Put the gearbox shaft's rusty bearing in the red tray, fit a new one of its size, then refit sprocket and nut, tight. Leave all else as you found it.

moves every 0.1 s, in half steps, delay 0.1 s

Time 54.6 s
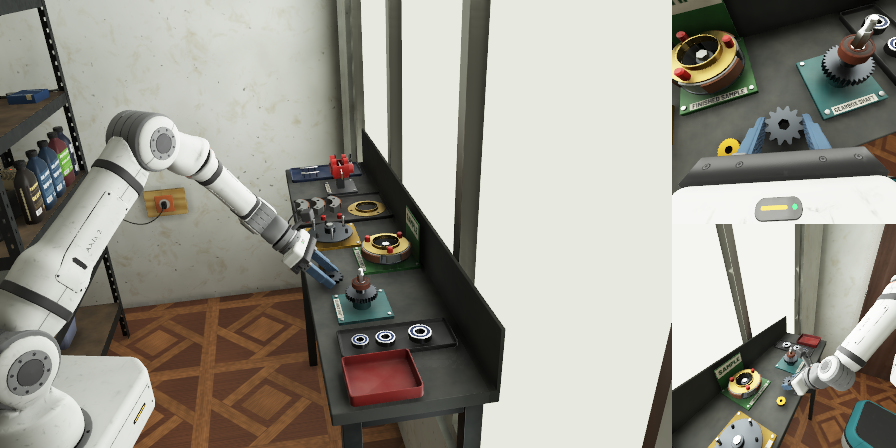C525 R491671540571570492489500401052e415565487

hold
R499502498500500500514
hold
hold
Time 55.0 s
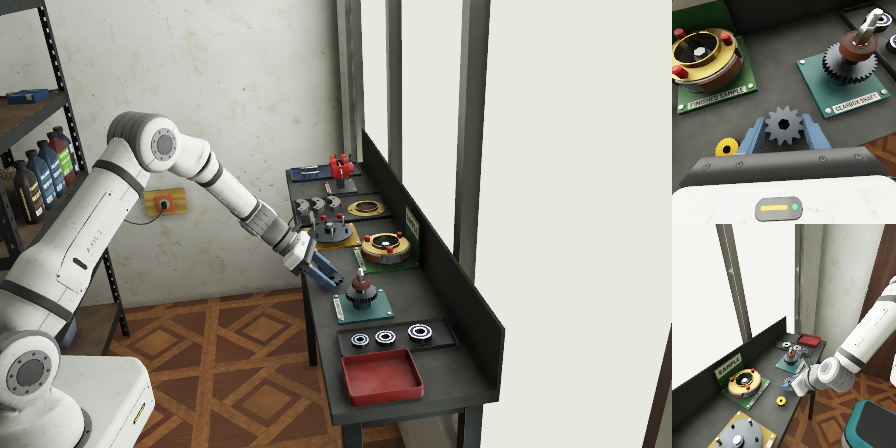C525 R491671540571570492489500401056e415565487

R500500500
hold
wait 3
R500484500500500500485
R502466499
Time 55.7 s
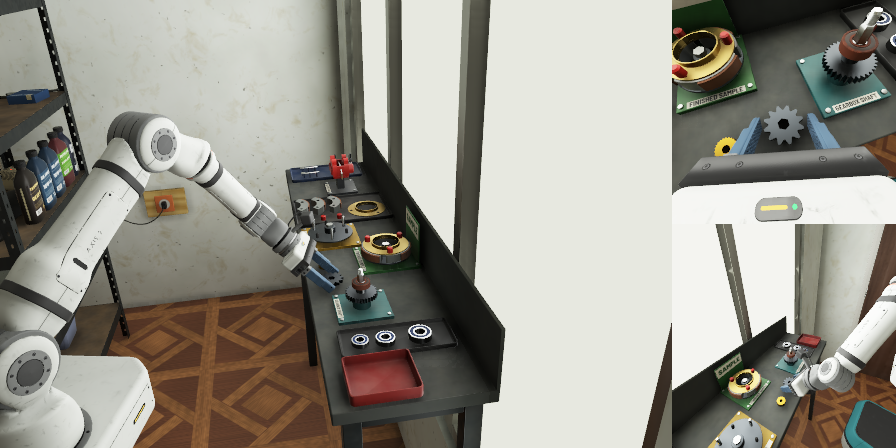C525 R491671540571570492489500401066e415565487

R504438492
R511420480
R522410465
R534412447
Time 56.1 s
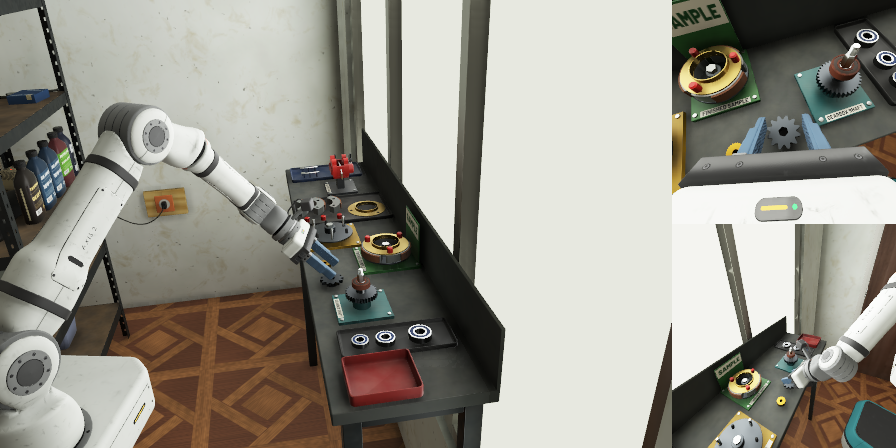C525 R492661538571570492489500401051e413559482

R544424430
R549438420
R551460419
R549478423500502500500
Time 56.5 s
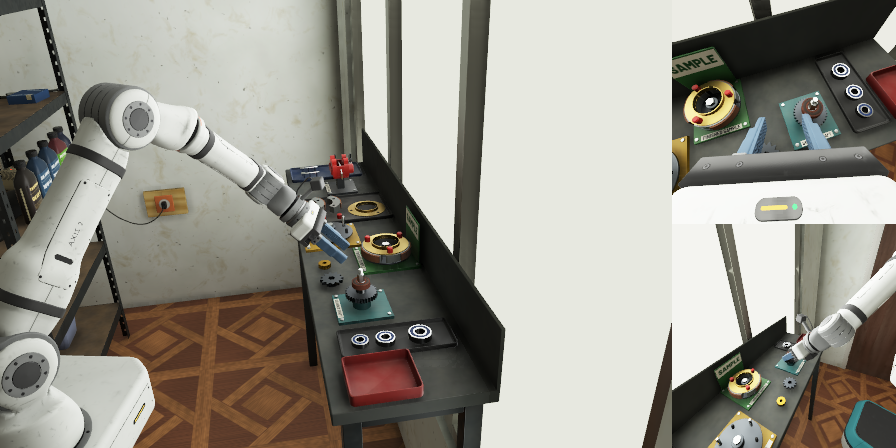C525 R501644523571570492489500401051e414548468

R536500443
R520514466
R506516488
hold
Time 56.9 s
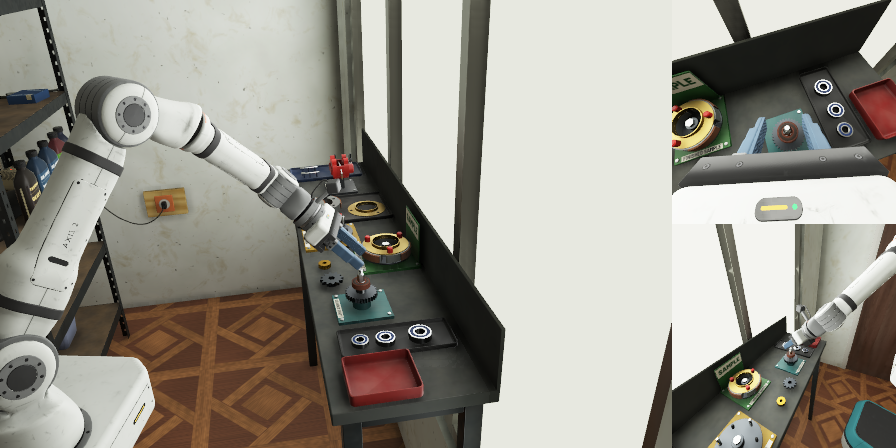C525 R508644514571570492488500401051e416546464

R500500500
hold
hold
R500512500
R499528498
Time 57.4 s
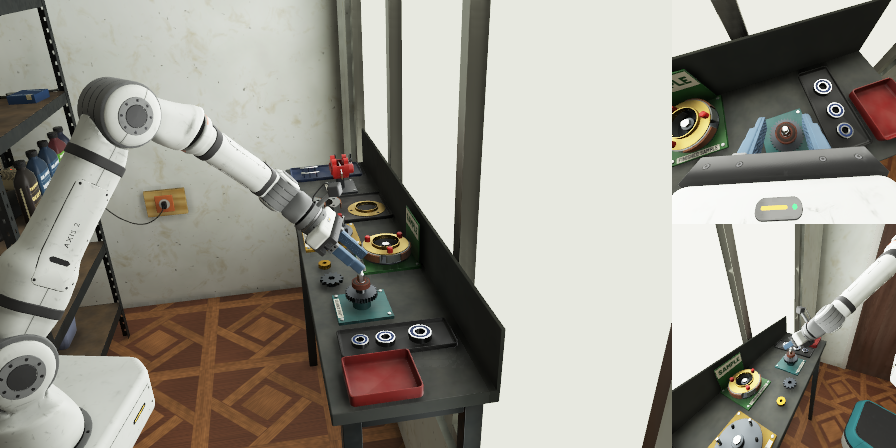C525 R508645513571570492488500401051e416547464

R497544499
R500548500
R500544500
R500532500
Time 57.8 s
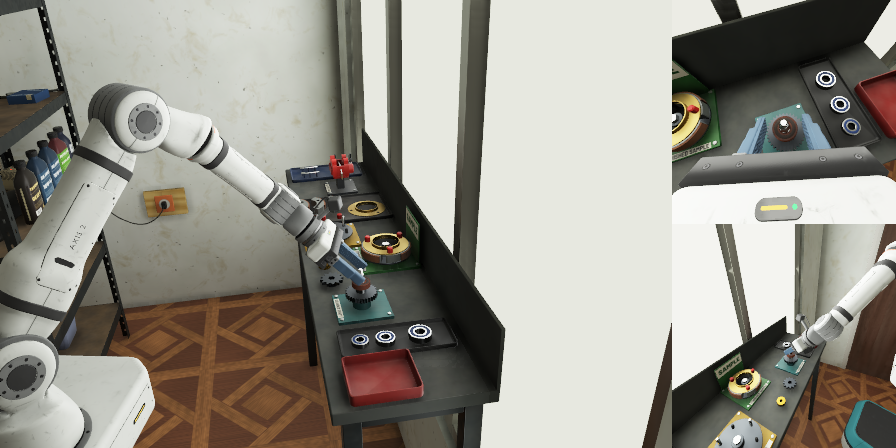C525 R508654513571570491488500401051e419551468

hold
R498504501
hold
R500500500500498500460
R500500500500498500460
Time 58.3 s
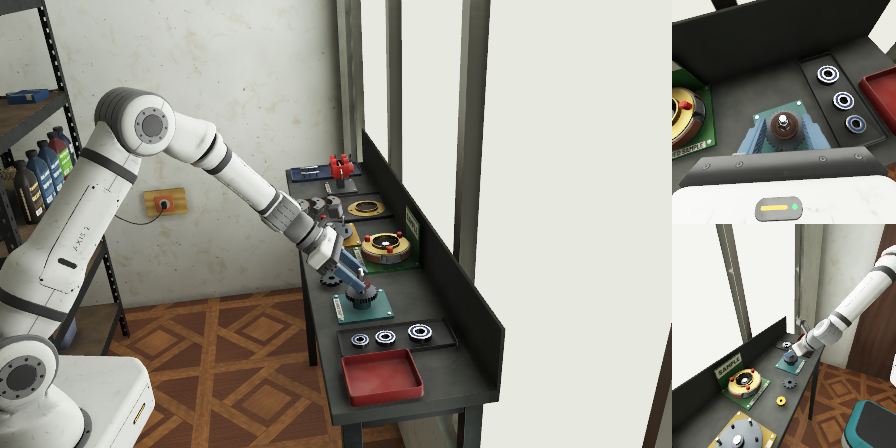C525 R508656513571570492488500401051e420552468

R499500498500500500460
R500500500500500500460
hold
hold
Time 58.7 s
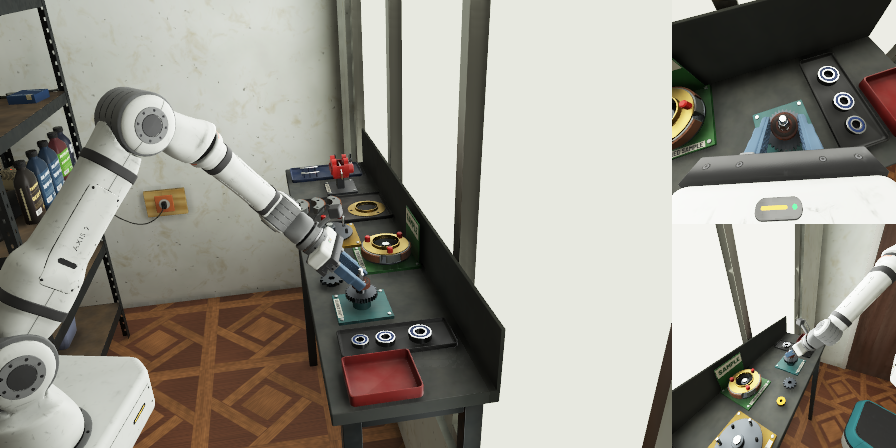C525 R508656513571570492489500401038e420552468

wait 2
R500492500
R500484500
R500476500
R500466500
R500452500
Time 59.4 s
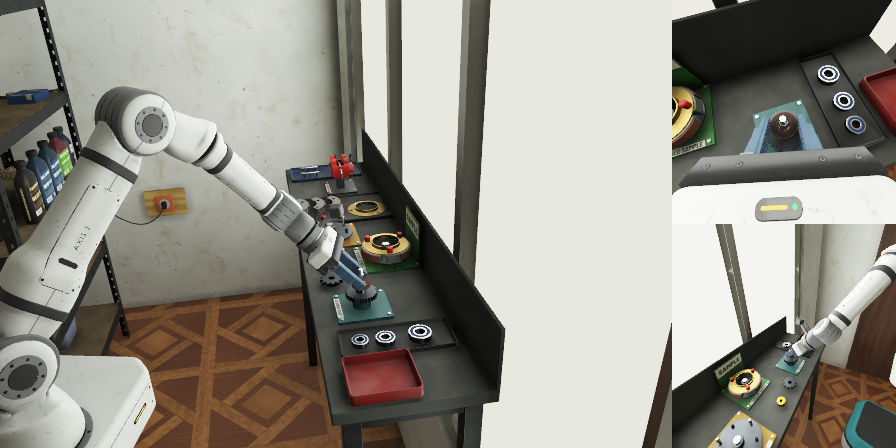C525 R508656513570571492489500401038e419551467

R500442500
R497450499
R500466500
R500480500
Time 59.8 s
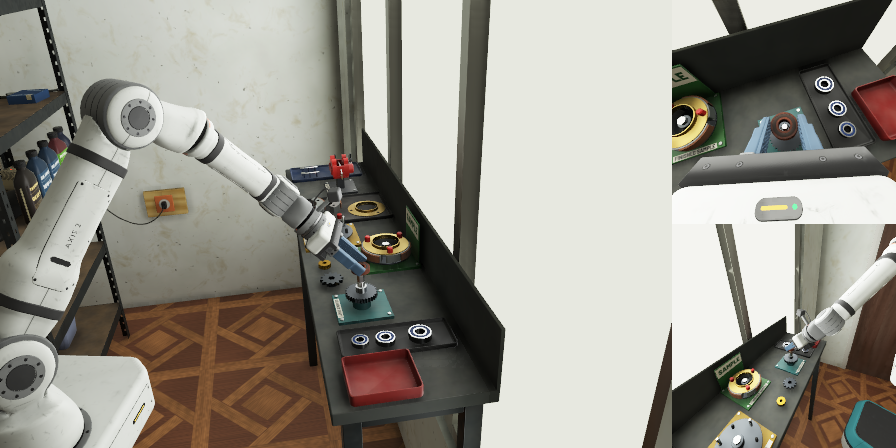C525 R508646513571570492489500401038e417547465

hold
hold
hold
hold
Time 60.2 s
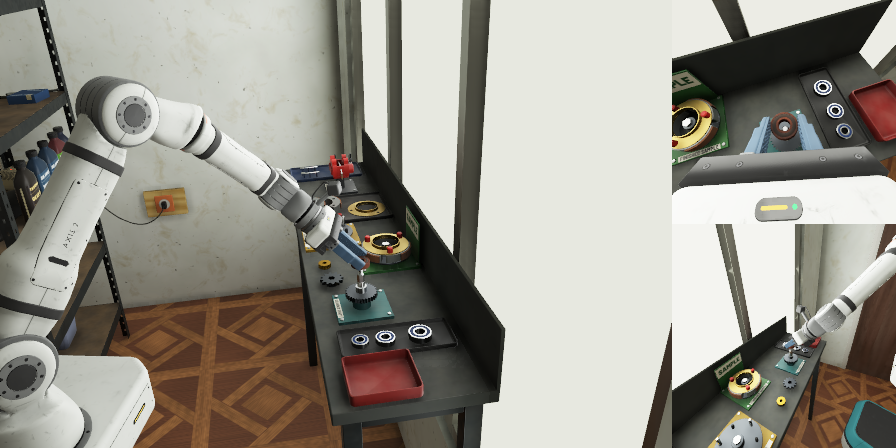C525 R508644513571570492489500401038e416546464

R500488493
R503478483500502500500
R505476455500506500500
R510484427500510500500
